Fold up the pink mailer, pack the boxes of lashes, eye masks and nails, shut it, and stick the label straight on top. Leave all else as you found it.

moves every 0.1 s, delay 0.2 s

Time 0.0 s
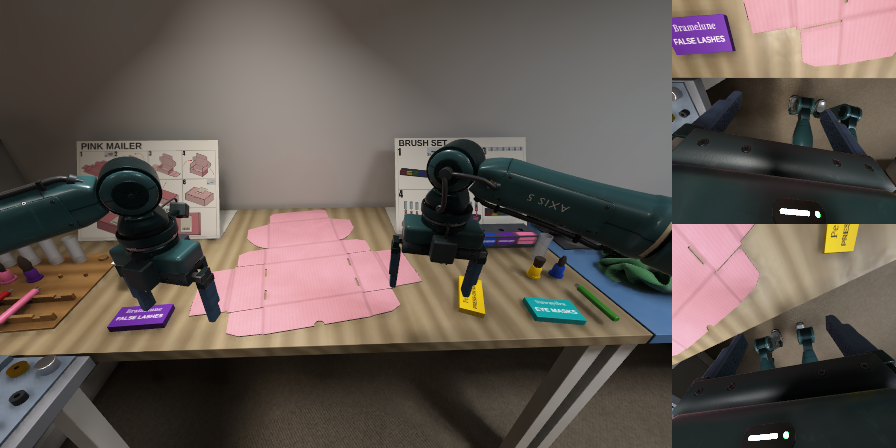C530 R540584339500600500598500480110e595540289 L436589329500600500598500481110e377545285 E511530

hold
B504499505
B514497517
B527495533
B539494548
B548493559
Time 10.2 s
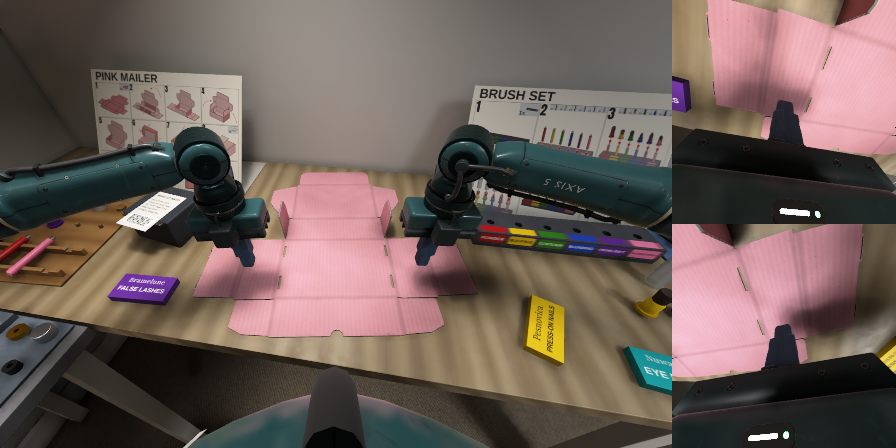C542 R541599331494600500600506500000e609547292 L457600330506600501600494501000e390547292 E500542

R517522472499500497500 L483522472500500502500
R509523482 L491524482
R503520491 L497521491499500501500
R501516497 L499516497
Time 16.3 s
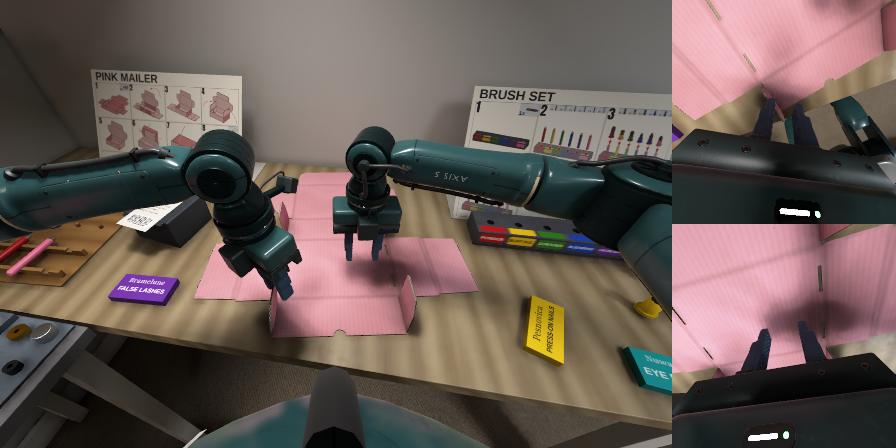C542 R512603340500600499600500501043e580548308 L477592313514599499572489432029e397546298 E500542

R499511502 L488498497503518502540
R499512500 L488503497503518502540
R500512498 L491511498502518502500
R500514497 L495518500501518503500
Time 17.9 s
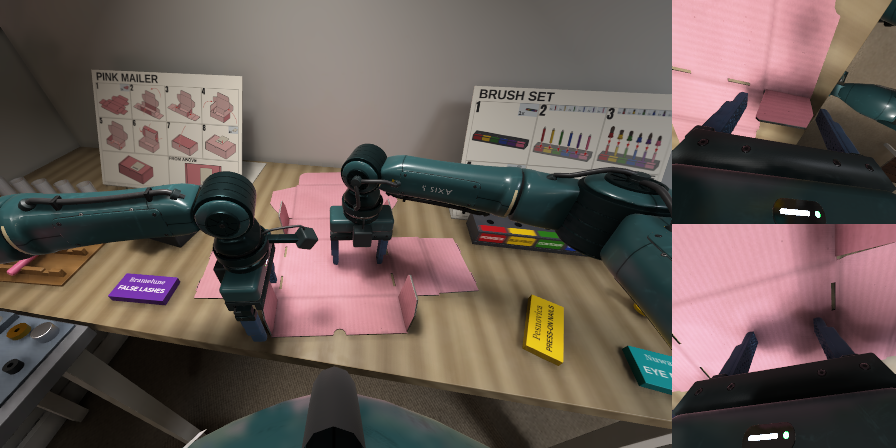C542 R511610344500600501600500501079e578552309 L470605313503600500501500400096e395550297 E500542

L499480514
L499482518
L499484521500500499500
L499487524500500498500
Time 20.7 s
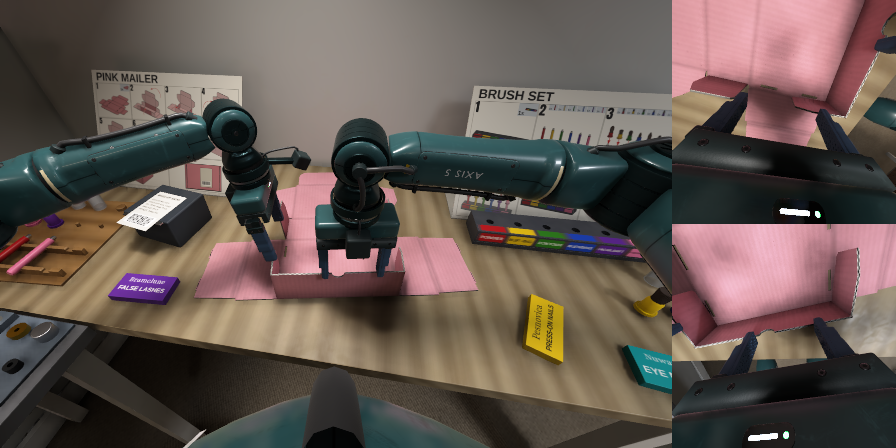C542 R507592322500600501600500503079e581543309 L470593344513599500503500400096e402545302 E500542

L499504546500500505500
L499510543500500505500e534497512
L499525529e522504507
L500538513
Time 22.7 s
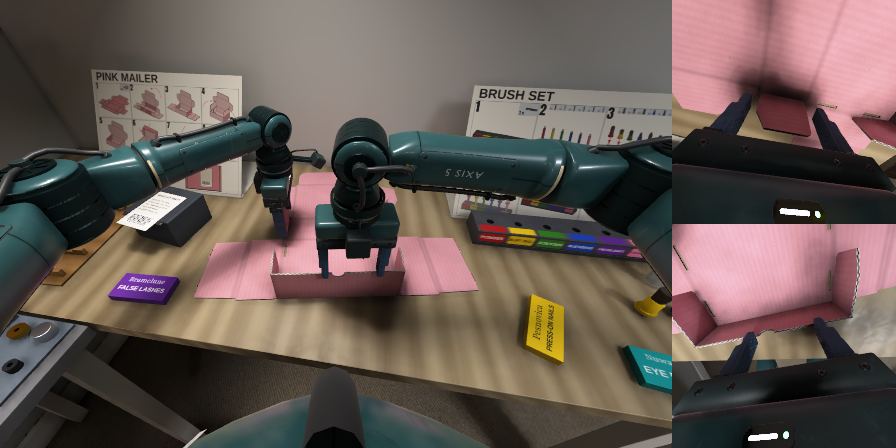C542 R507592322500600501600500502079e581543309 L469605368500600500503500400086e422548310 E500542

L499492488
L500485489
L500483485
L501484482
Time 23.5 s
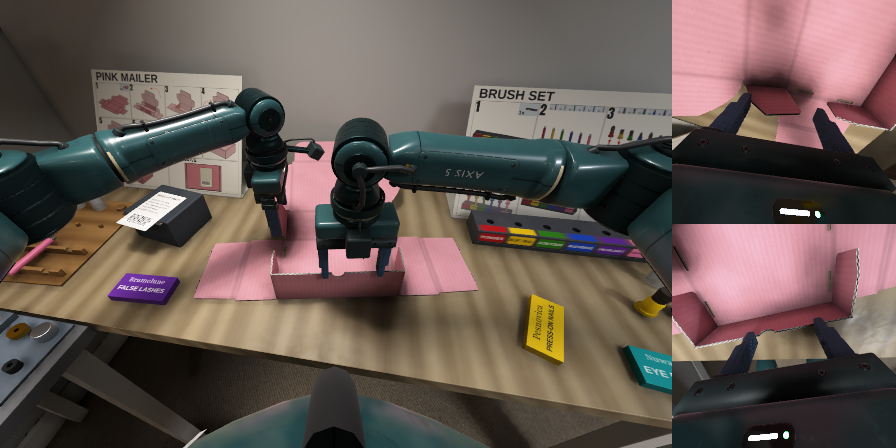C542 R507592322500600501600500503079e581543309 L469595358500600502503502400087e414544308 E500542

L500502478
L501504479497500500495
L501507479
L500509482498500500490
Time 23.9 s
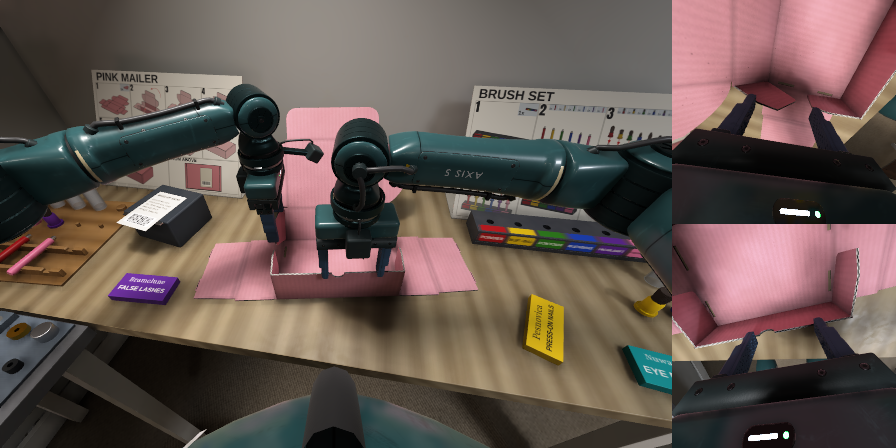C542 R507592322500600501600500503079e581543309 L469592349500600502503502400075e408542306 E500542

L500511488
L500512494498500500494
L500514497
L500516498
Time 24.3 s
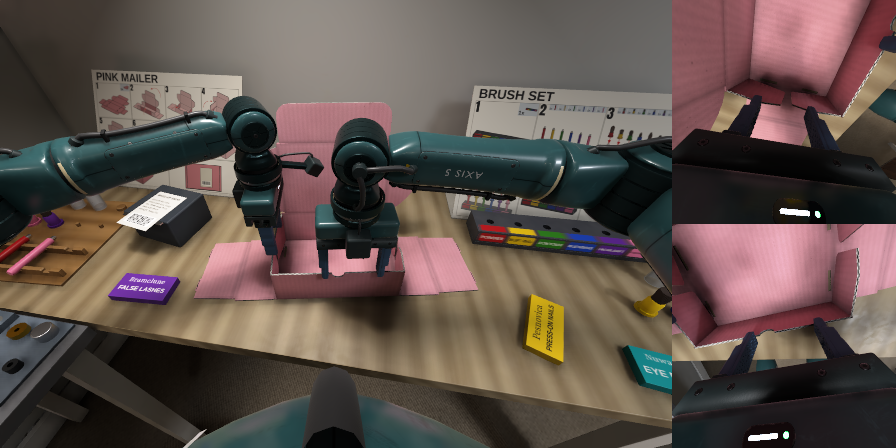C542 R507592322500600501600500503079e581543309 L470594341500600502503502400061e405544304 E500542

L499516498
L499516498
hold
hold
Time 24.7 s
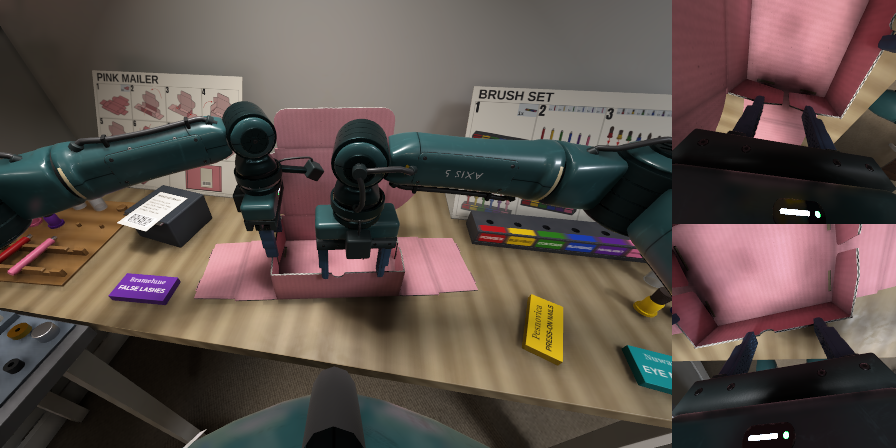C542 R507592322500600502600500503079e581543310 L470595341501600502503502400054e405544304 E500542

R505498502
R512481503
R527478507
R540488509
R546497510
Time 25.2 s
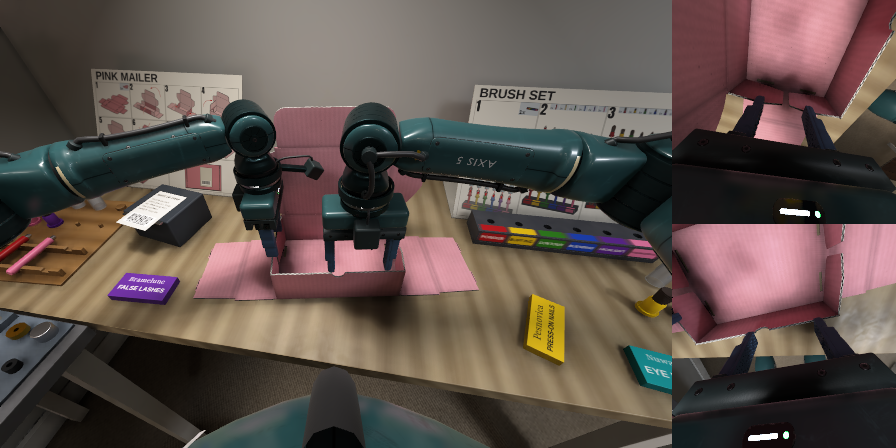C542 R511587322500600500600500503079e583541308 L470594340501600501503501400054e405544304 E500542

R547500510500500500460 L499516498498500501506
R547503511499500499460
R546506513499500499460
R544511516500500500460
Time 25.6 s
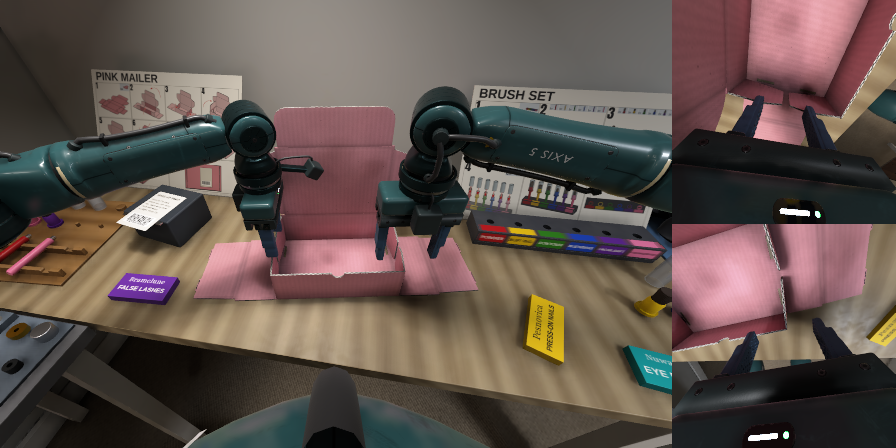C542 R531585326500600501600500503071e599540300 L470594341501600501503501400058e405544304 E500542

R542515518500500500460
R541518519500500499460
R540520520500500499460
R540521520
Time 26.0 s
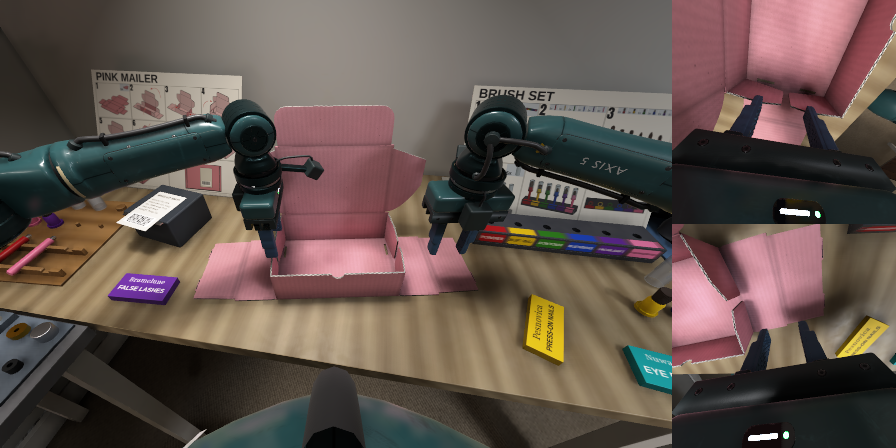C542 R551590333500600500600500503035e611543291 L470594340501600501503501400058e405544304 E500542

R538522519
R532528516
R523534512
R512531507
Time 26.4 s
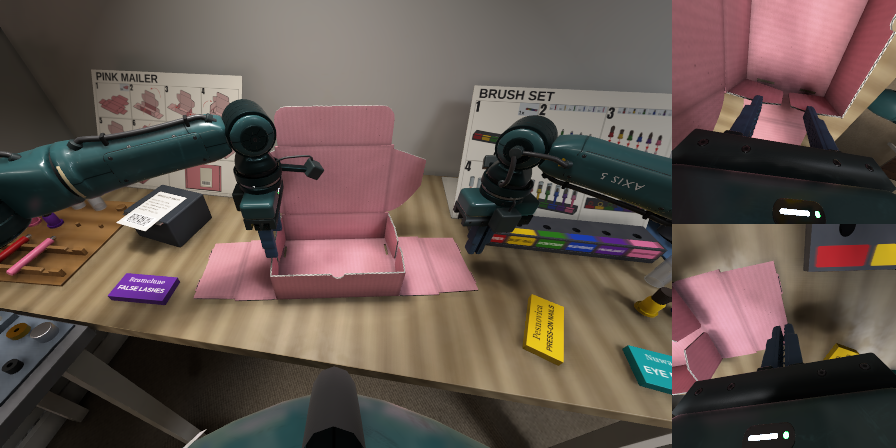C542 R568599340500600500600500503000e616546284 L470594340500600501503501400058e405544304 E500542

R503522503
R500512501
hold
hold
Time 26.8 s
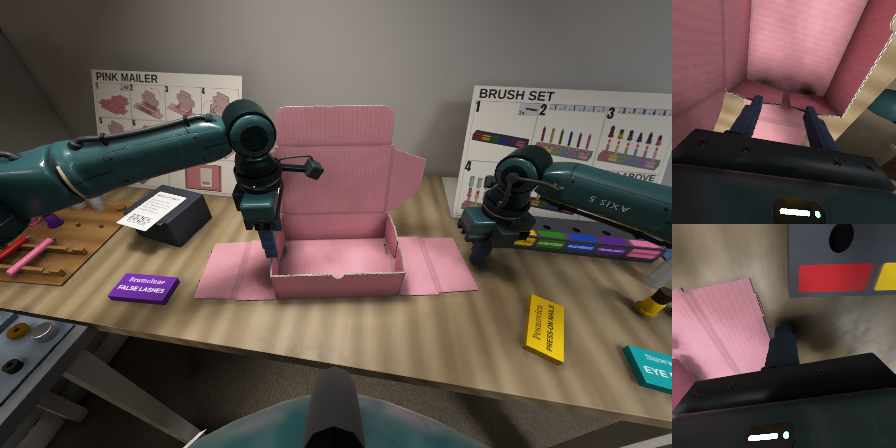C542 R573611343500600500600500503000e617550283 L470594340501600501503501400058e405544304 E500542

R493503500e498497503
R488502499
R485502499
R488502500
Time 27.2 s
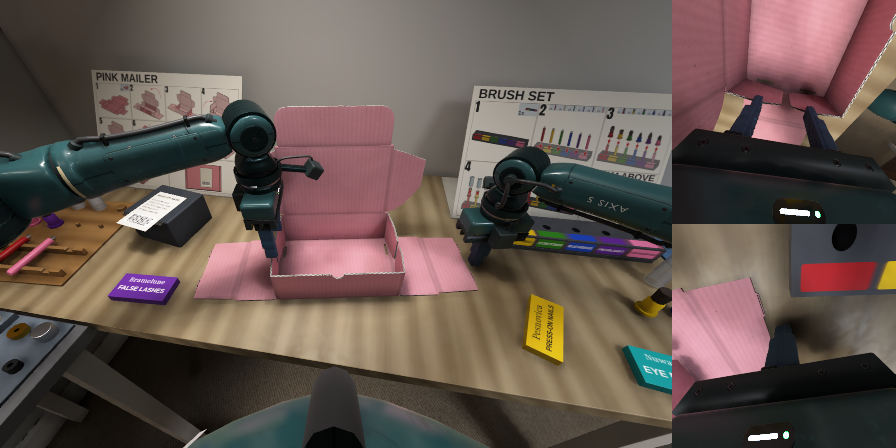C542 R571611343500600501600500503000e617550283 L470594341500600501504501400058e405544304 E500542

R492501501
R491499501
R491496501
R491493501
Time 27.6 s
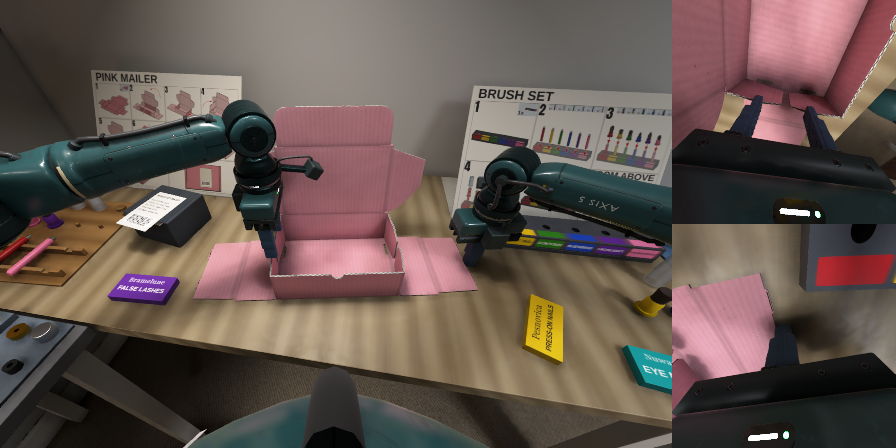C542 R569611342502600500600498502000e615550285 L469594340500600501504501400058e405544304 E500542

R490489501
R489486501
R487484501
R486484500500499503500
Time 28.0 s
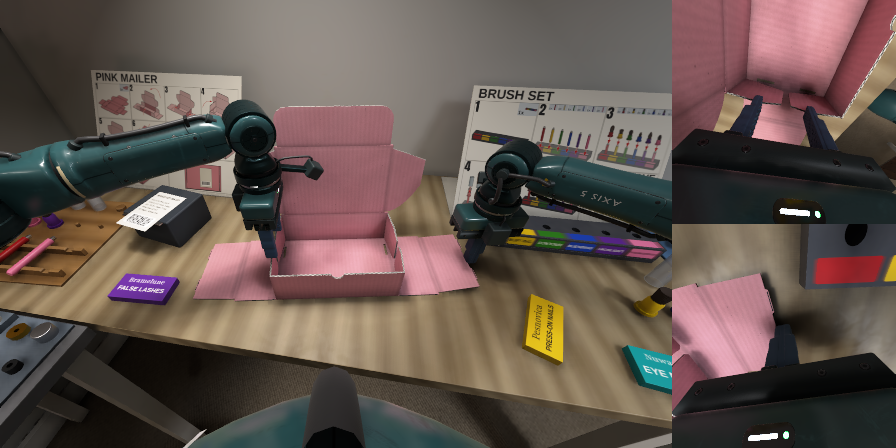C542 R568607342502600500600498502000e615549285 L469594340500600501504501400058e405544304 E500542

R484486500500499505500
R482488500499499508500
R480492500499499512500
R480497500499499515500
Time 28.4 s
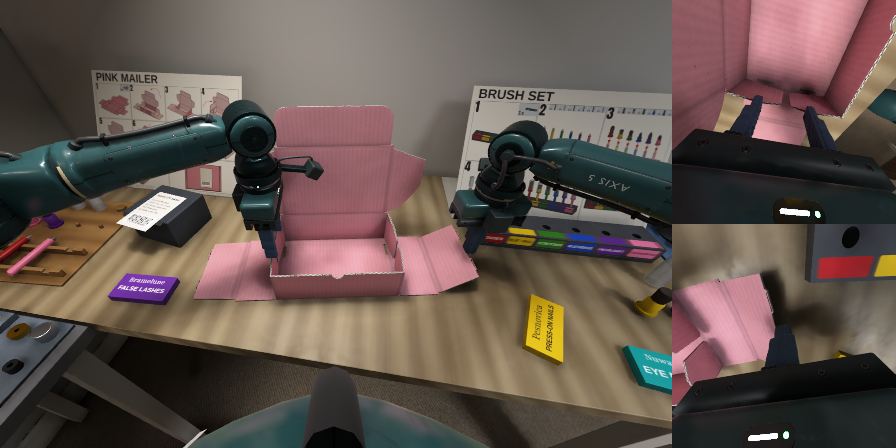C542 R565600342499600500600501502000e615547286 L469594340500600501504501400058e405544304 E500542

R478504500499499515500
R479508500499500512500
R484506500499500509500
R488502500500500506500
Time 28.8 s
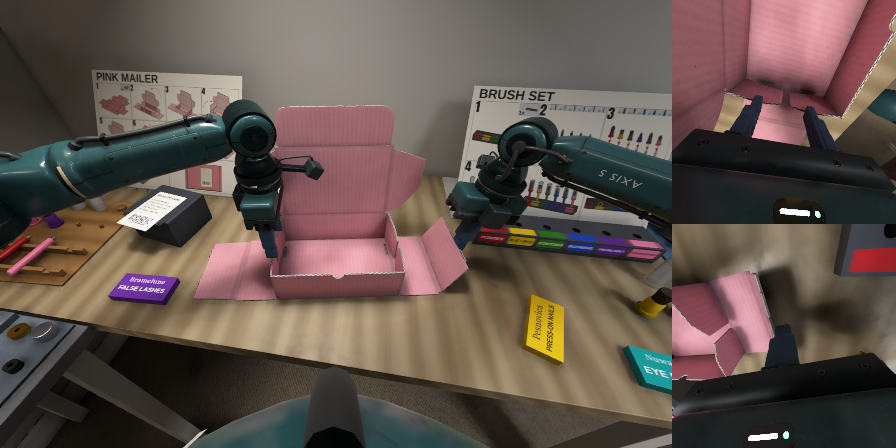C542 R558598342480598500598520503000e616548285 L470594340501600501504501400058e405544304 E500542

R487491500500500501500
R484482500500500496513
R482479501500499493500
R483481501500499493525
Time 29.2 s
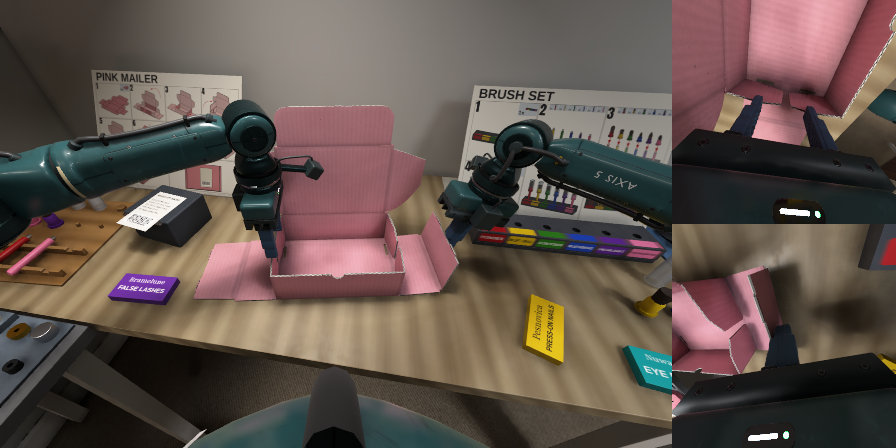C542 R552596342475597500597525503000e615549285 L470594340500600501504501400058e405544304 E500542

R481484501500500493500
R479488500500500493519
R478492500500500493500
R478495500500500493515
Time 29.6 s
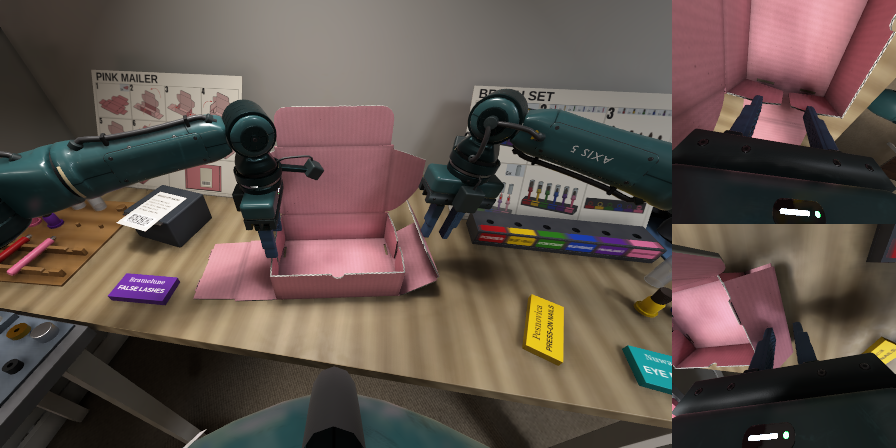C542 R544588341486599500599514503030e609545292 L470594340500600501504501400058e405544304 E500542

R479499500500500494500
R480503500500500495500e481493512
R480506501500500496500
R480510500500500496500
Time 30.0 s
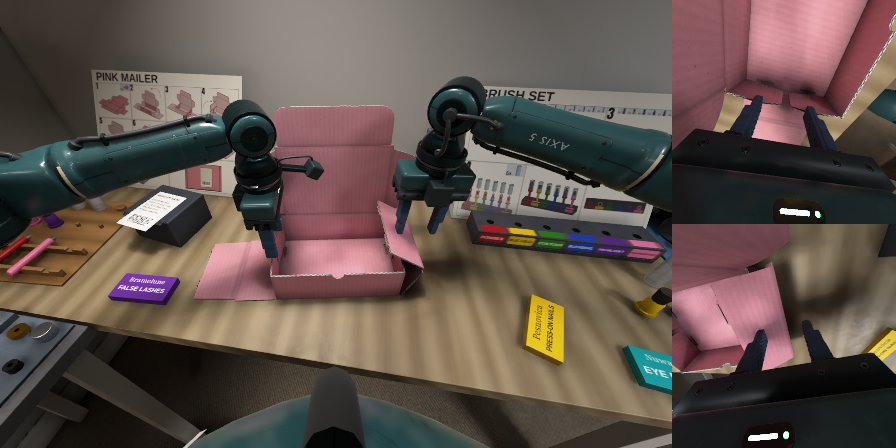C542 R535586341495600500600505503049e600542299 L470594340501600501504501400058e405544304 E500542

R486516501
R492520501500500499494
R495520502503500500500
R495519503508500500494
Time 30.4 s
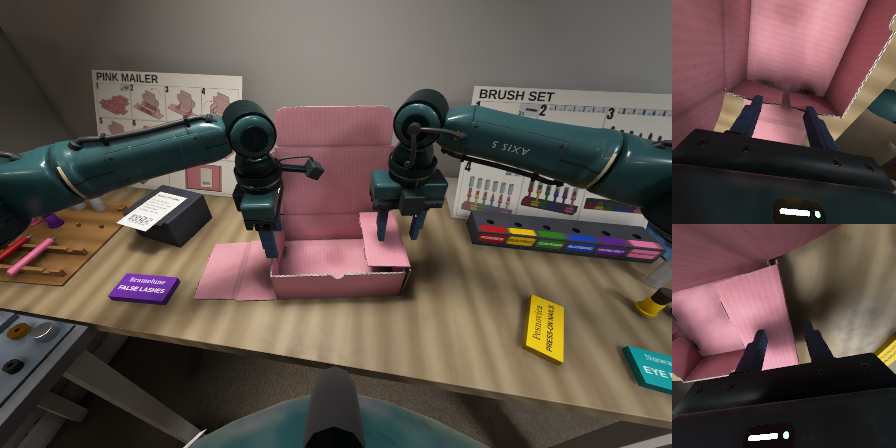C542 R528591341500600500600500503048e593541304 L470594340501600501504501400058e405544304 E500542

R497518505512500500500
R499518506514500501492
R501516506515500501500
R502514506516499501490
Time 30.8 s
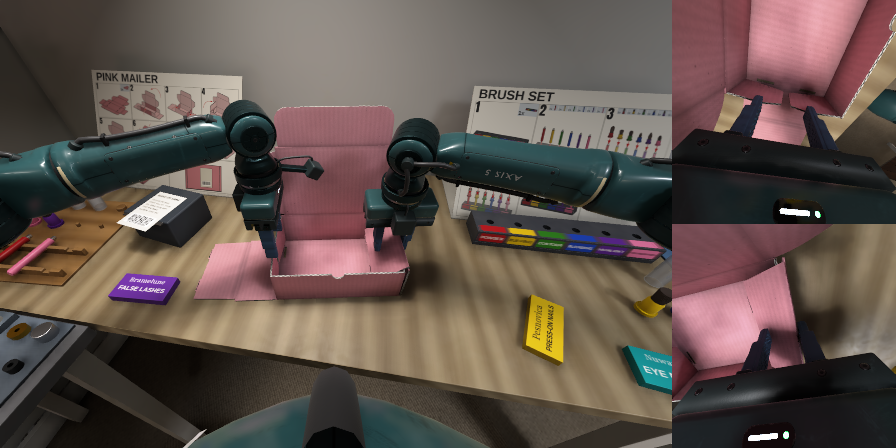C542 R526598342500599514600500503034e594545303 L470594341501600501504501400058e405544304 E500542

R503512506515500500492
R503512506513500501490
R503512506513499501500
R505510506512500500485
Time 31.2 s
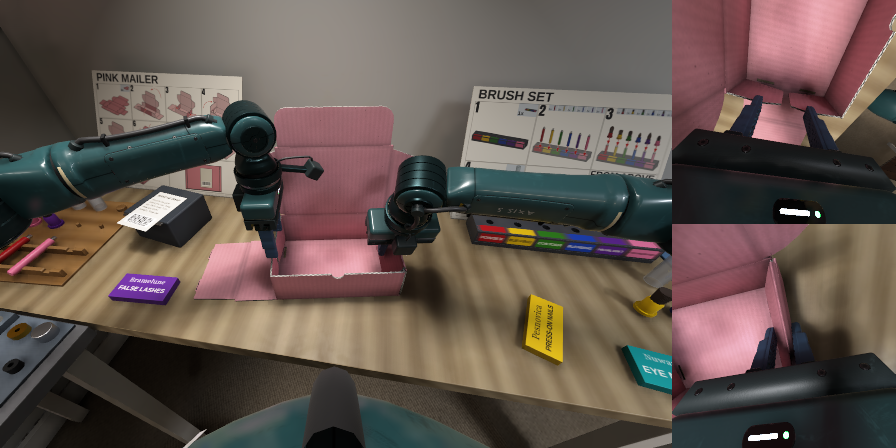C542 R527602344499593537600500503023e598547301 L470594341501600501504501400058e405544304 E500542

R503508505507500500500
R501508504
hold
hold
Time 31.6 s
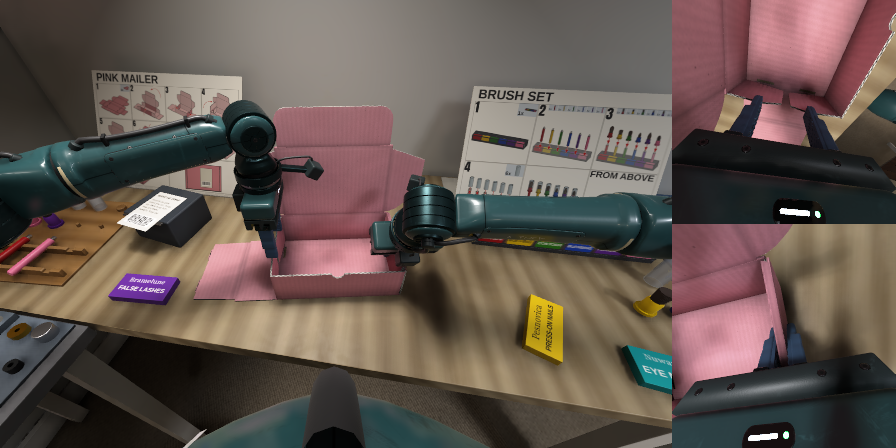C542 R528604345498586550600500503010e601550298 L470594341501600501504501400058e405544304 E500542

R500507504499500499497
hold
R500507503
hold
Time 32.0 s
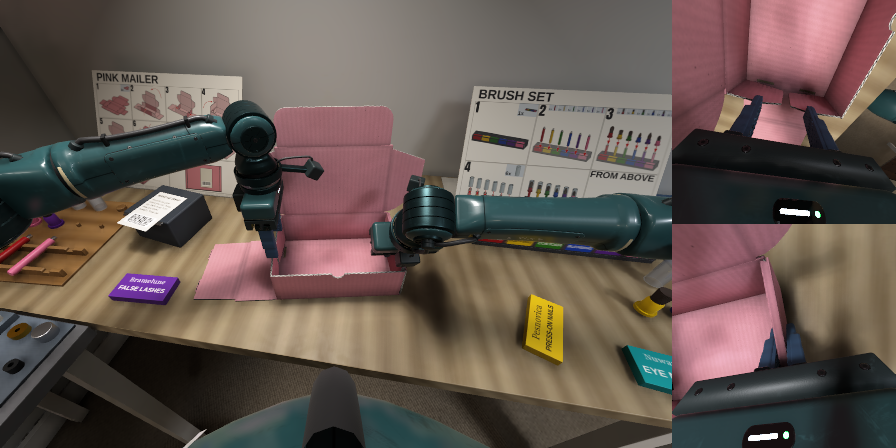C542 R528604345499586551600500503009e601550299 L470594341501600501504501400058e405544304 E500542

R500509503
R500514503
R500520503
R500524503
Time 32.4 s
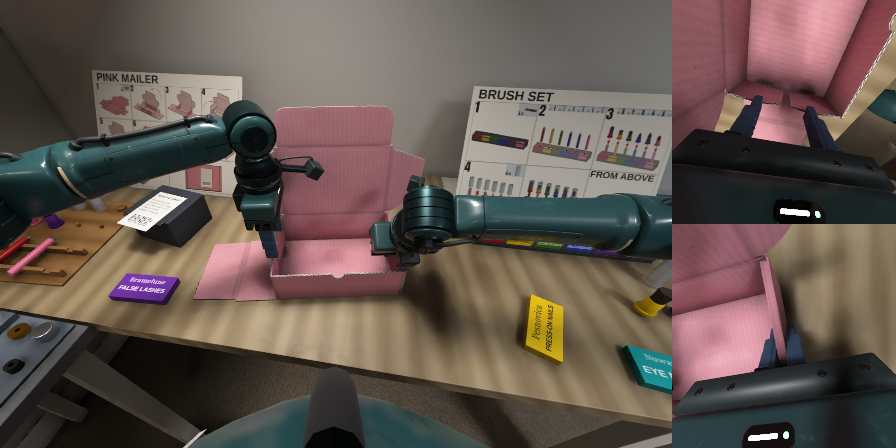C542 R528604345499586551600500503009e601550299 L470594341501600501504501400058e405544304 E500542

R500524501
R500524501
R500525501
R500525501
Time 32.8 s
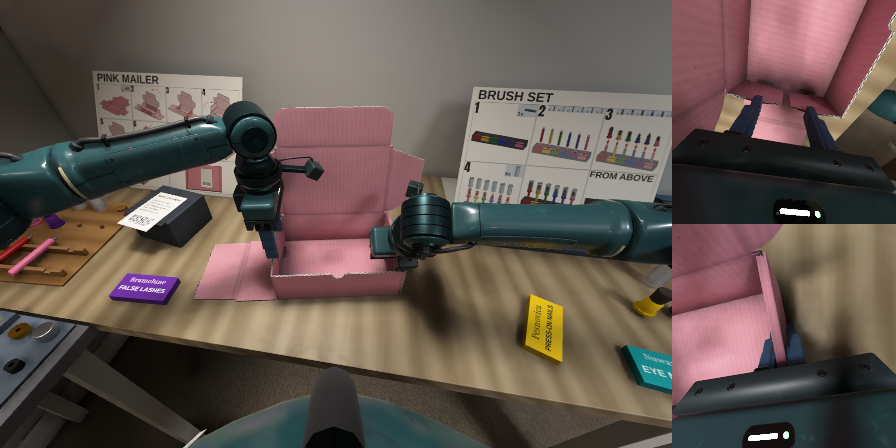C541 R529607346499586552600500502009e601551299 L470595341501600501504501400059e405544304 E500542

hold
hold
R500517502 L499503499
R500512502 L498491498499499501500
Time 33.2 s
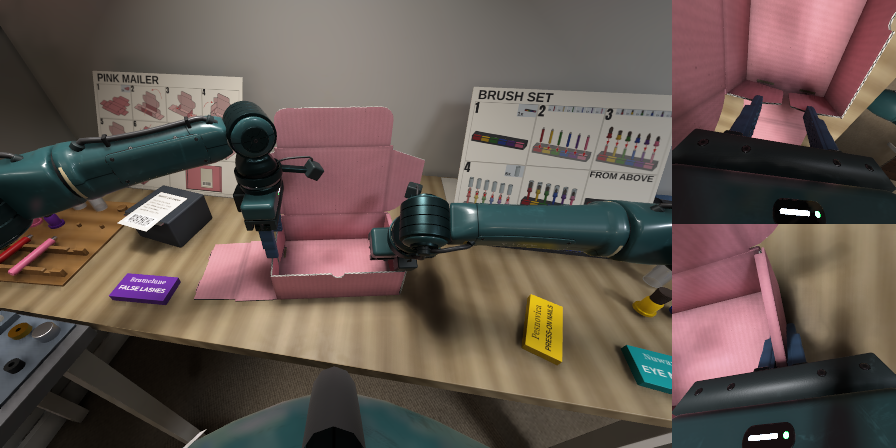C541 R529608346499586551600500502009e601552299 L470595341501600501504501400058e405544305 E500542

R500511502 L496485498500493500500
L492484498500486501500
L489489498500483501500
L487495498500483500500
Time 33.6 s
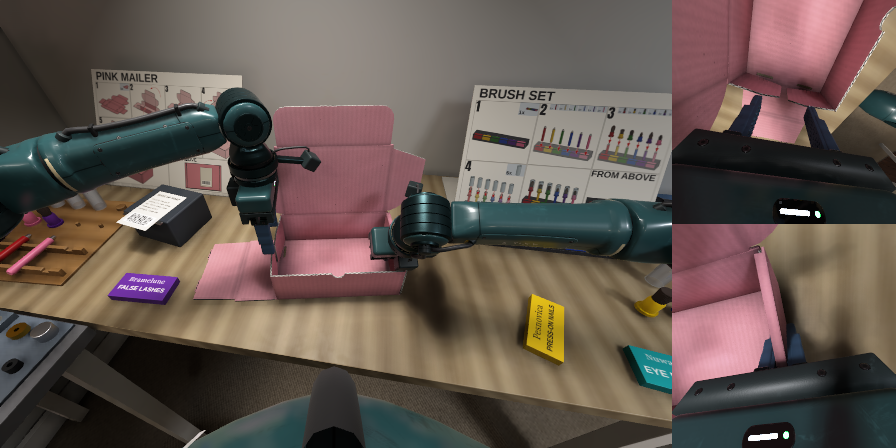C542 R529608345499587550600499503009e601551298 L468590339500600500511500401060e404543303 E500542

L485500499500482500500
L484504500500482501500e488497492
L483507501500483501500
L482508501500482500460
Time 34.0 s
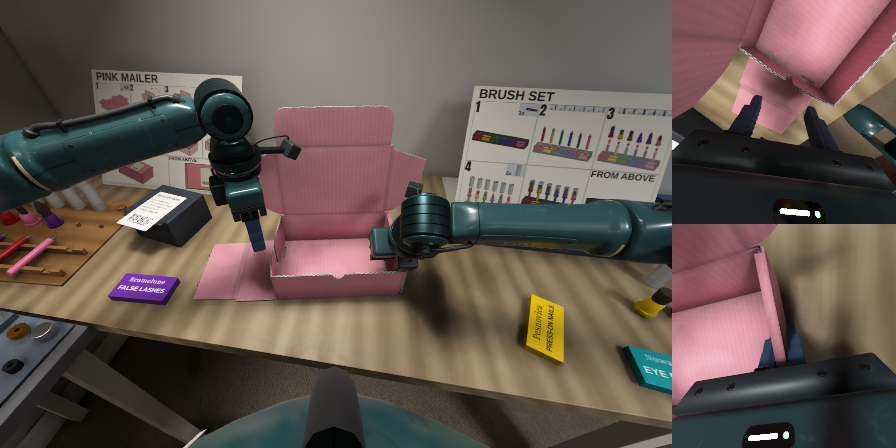C542 R529608345499587550600499503009e601551298 L462588338499600501538501407060e400541301 E500542

L482509501500482500460
L482509502501483501460
L482509502500483501460
L482509501500482500464
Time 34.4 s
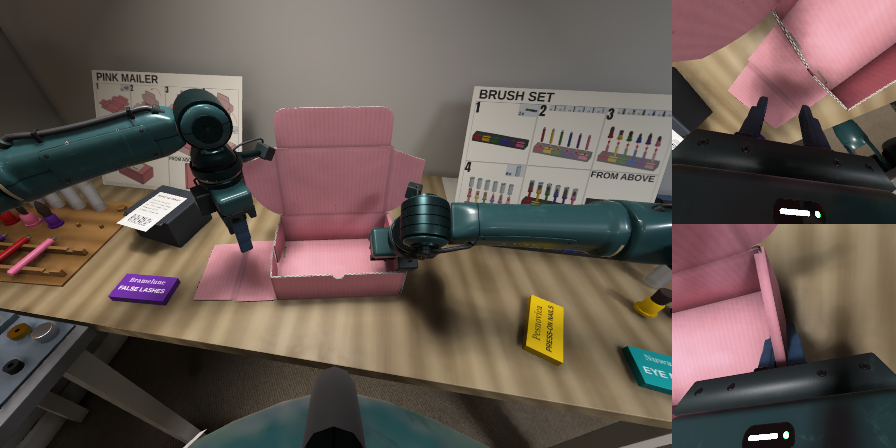C542 R529608345499587550600499503009e601551298 L454591338498600501561502421040e395542297 E500542

L482509501500482500500
L483508501500483501500
L482508501500483501500
L482509501500483501500
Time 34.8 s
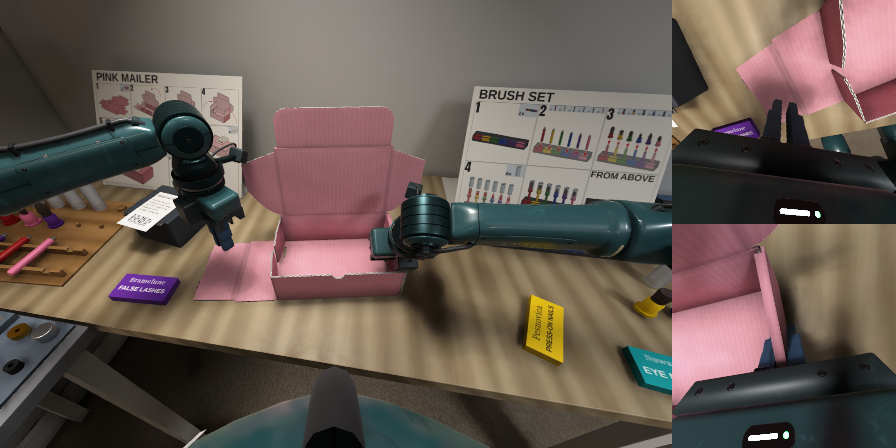C542 R529608345499587550600499503009e601551298 L446594338497600501580503440004e390544293 E500542

L482509501500482500500
L482509501501482500500
L482508501501483501500e492500491
L483508501500483501500e493500492
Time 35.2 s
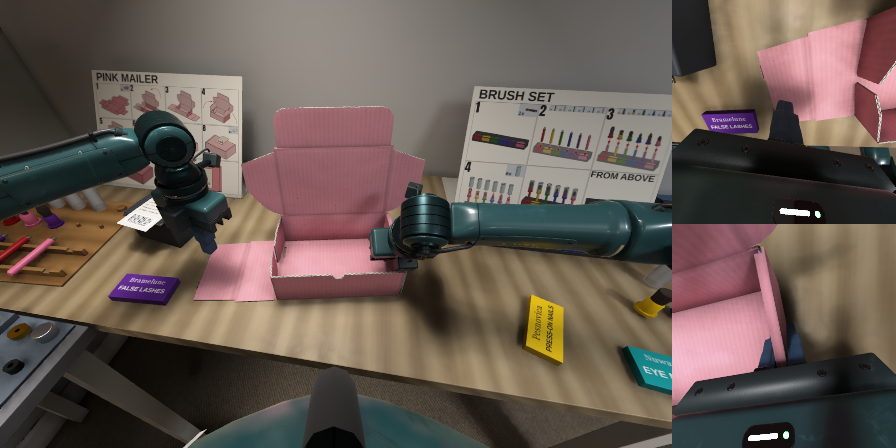C542 R529608345499587550600499503009e601551298 L438597338496600500593504465000e386545289 E500542

L484510502500482500500e493500492
L485512501500483500500e494504492
L486518501500486501500e495507493
L488525501500490500500e496508494
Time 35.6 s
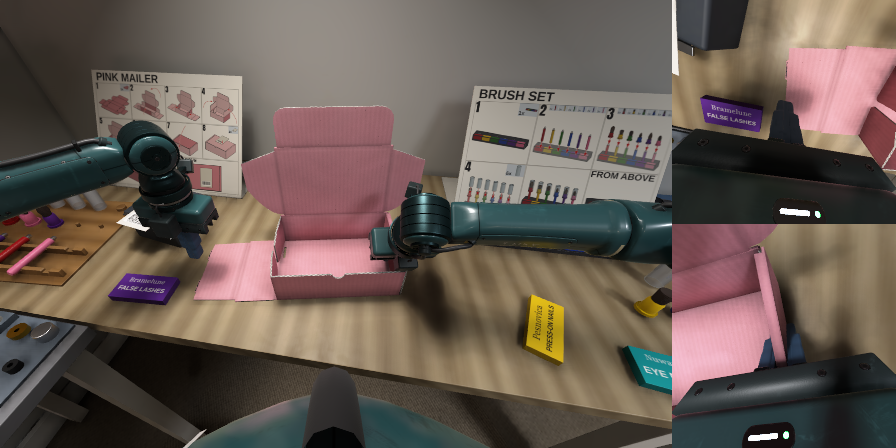C542 R529608345499587550600499503009e601551298 L431601338495600500599505491000e382545285 E500542

L492526501500495500500e498507497
L497522501
L500513501500500500500
hold
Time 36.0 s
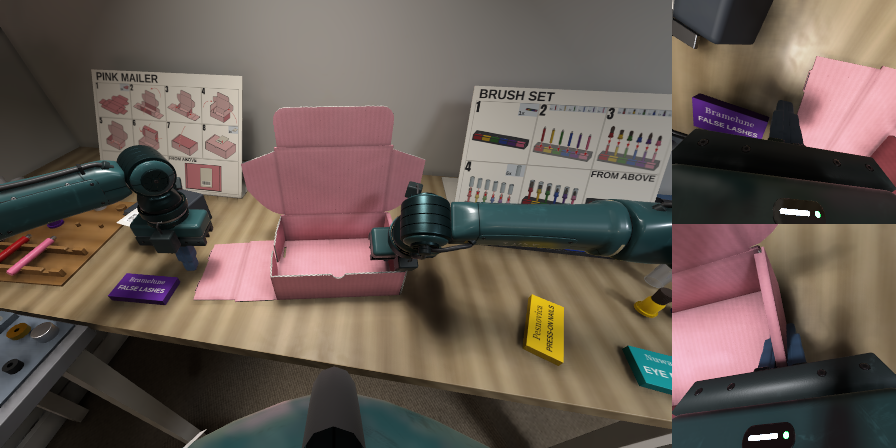C542 R529608345499587550600499503009e601551298 L427610337495600500600505503000e381548283 E500542

hold
L507502500500499500500
L514502499
L515502500
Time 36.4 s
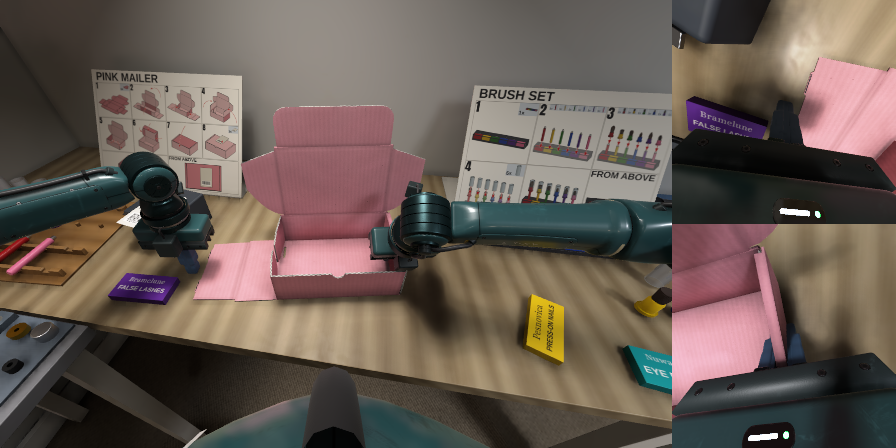C542 R529608345499587550600499503009e601551298 L427612337495600500600505504000e381549283 E500542

L511501501
L508500501
L509499501
L509496501
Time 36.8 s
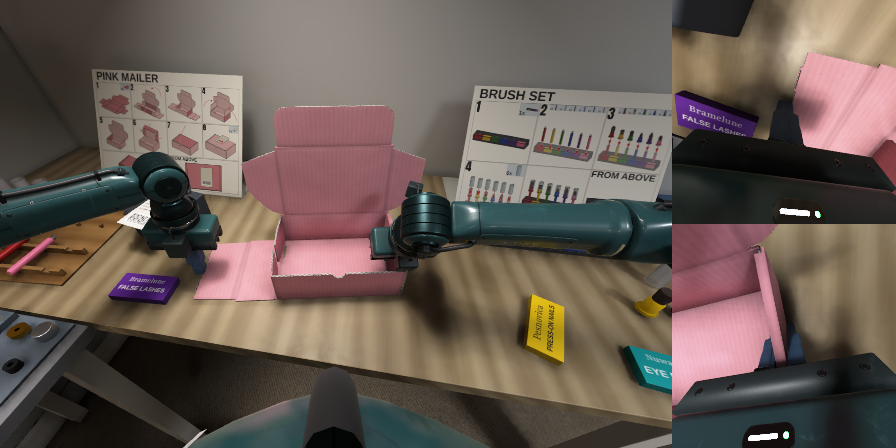C542 R529608345499587550600499503009e601551298 L430612337494600500600506505000e383549285 E500542

L509492501
L510489501
L511487501500501496500
L512485501500501495500
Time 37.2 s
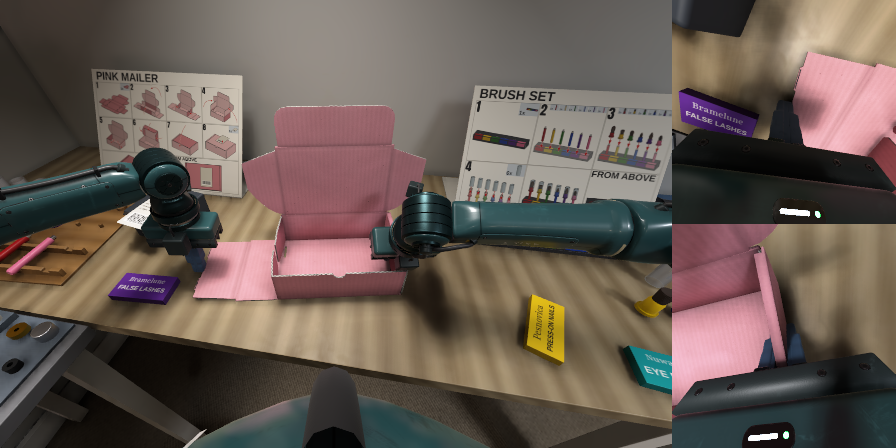C542 R529608345499587550600499503009e601551298 L431609337493600500600507505000e383549285 E500542

L512484501500500494500
L515486501500501492500
L517489502500501490500
L519492502500501487500
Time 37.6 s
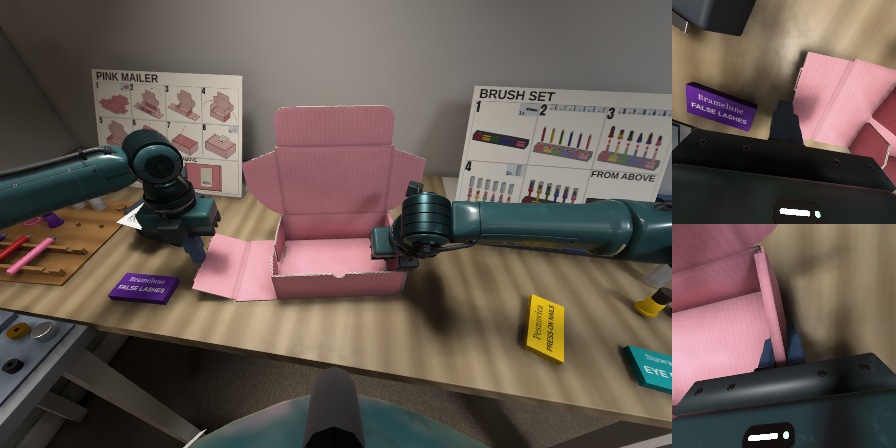C542 R529608345499587550600499503009e601551298 L433602337498600500600502505000e382547285 E500542

L520496502500501485500
L521504502500501485500
L519508502500500487500
L515506501501500491500
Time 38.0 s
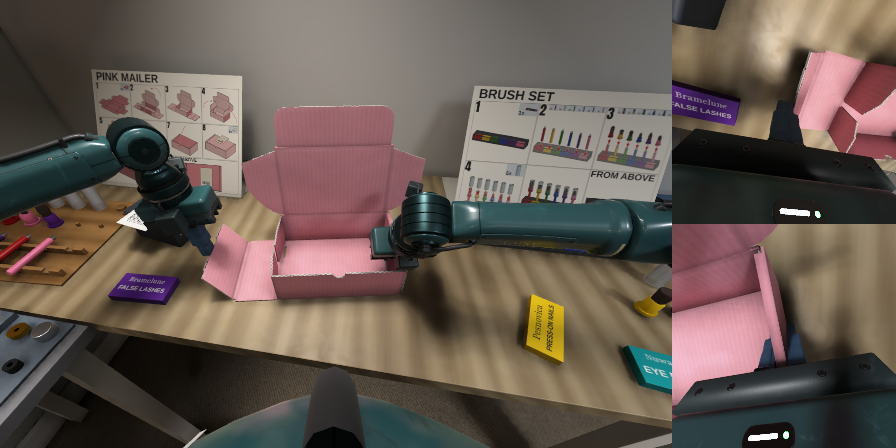C542 R529608345499587550600499503009e601551298 L440598338515599500599485504000e381547284 E500542

L511502501500500494500
L512491501500500499500
L516482502500500504513
L518480502500500507500e514486518
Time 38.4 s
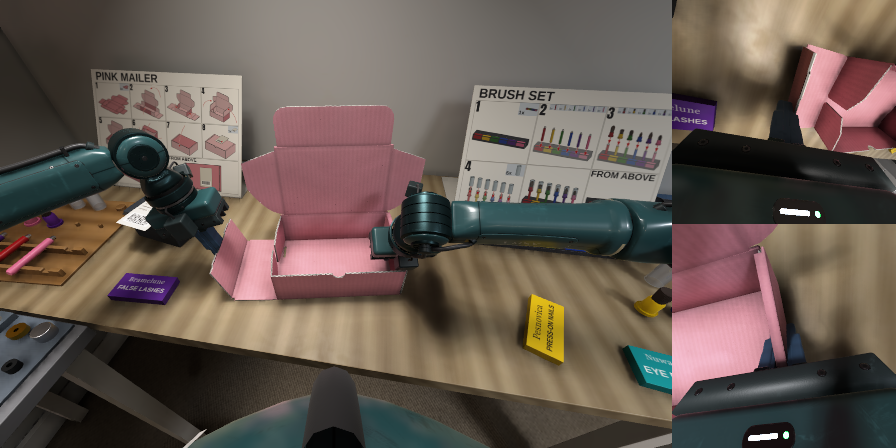C542 R529608345499587550600499503009e601551298 L445599338526596501596474505000e381549283 E500542

L517481502500500507526
L519484502499500507500
L520488502499500507521
L522492502500500507500
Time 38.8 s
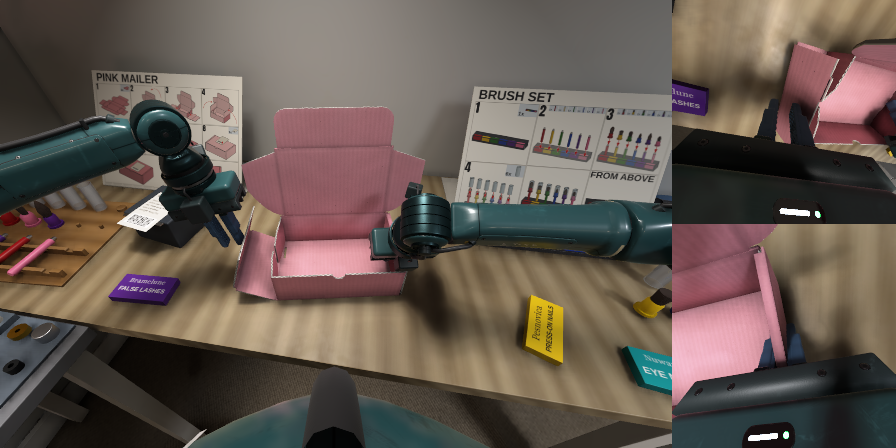C542 R529608345499587550600499503009e601551298 L453591338517599501598483505022e386545289 E500542

L522496501500500507516
L521500501499500506500
L520503502499500505500
L520506502500500504500
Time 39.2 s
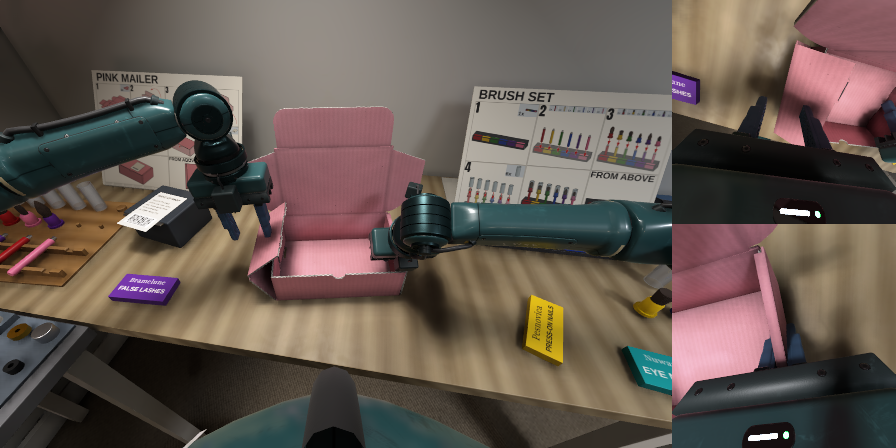C542 R529608345499587550600499503009e601551298 L462588338507600501600493505050e395542298 E500542

L519509502500500504500
L513515502
L508520502500501501494
L505521502503501500500
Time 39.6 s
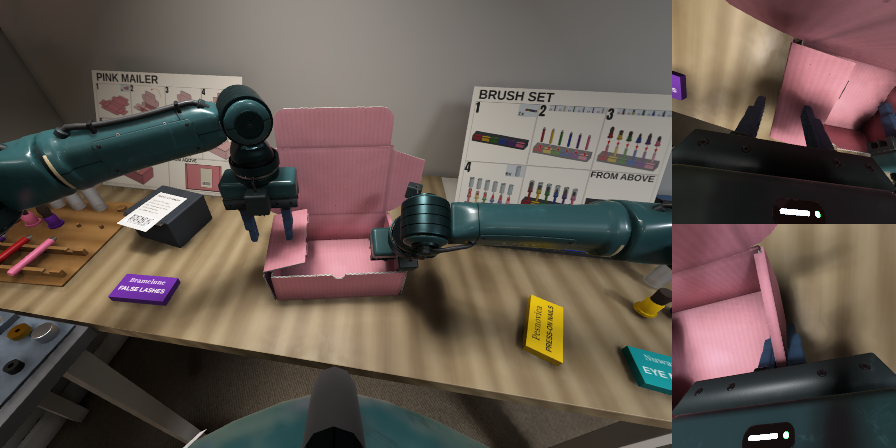C542 R529608345499587550600499503009e601551298 L471590339500600500600500505051e404542304 E500542

L504519504508500500487
L502518505512500501500e497504498
L500518506514500501493e495503497
L498517506516500501500e491504495
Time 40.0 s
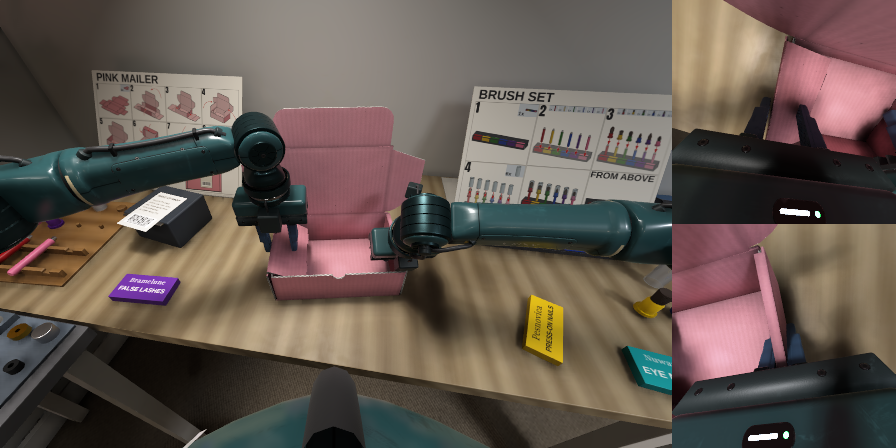C542 R529608345499587550600499503009e601552298 L473598340500600509600500504038e406545304 E500542

L497514506516500501491
L497511506514500500500
L496512507514500500490
L495512508514499501490
